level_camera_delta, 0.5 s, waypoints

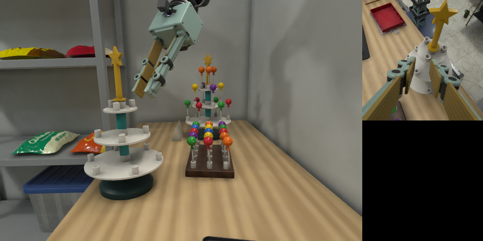R -88 47 584, -38 77 -51, -78 4 63, 32. Base. Camera 296, -1 23 97, 100 3 0

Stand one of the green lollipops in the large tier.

R597581512547519451500 B500500500
